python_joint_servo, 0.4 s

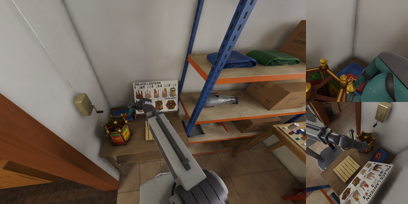R joints -21 91 16 33 -55 -1, 569 331 243, -20 48 -85, 92 39 0, 0, tips 15 38 122, 16 61 122, 7 33 74, -8 29 67, -17 31 59. Torso joints 697. Base. Camera 35 166 880, 71 -5 -70, -7 -100 0
arm.servo_j([-0.368, 1.589, 0.016, 0.568, -0.957, -0.026])
arm.gripper.move(0.000)
arm.move_thumb(0.015, 0.038, 0.122)
arm.move_index(0.016, 0.061, 0.122)
arm.move_middle(0.007, 0.033, 0.074)
arm.move_ring(-0.008, 0.029, 0.067)
arm.move_little(-0.017, 0.031, 0.059)
torso.move(0.697)
base.move(0.000, 0.000, 0.000)

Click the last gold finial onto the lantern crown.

arm.servo_j([-0.593, 1.630, 0.009, 0.116, -0.808, 0.643])
arm.move_thumb(0.016, 0.046, 0.119)
arm.move_index(0.017, 0.055, 0.121)
arm.move_middle(0.006, 0.033, 0.073)
arm.move_ring(-0.008, 0.029, 0.065)
arm.move_little(-0.016, 0.031, 0.059)
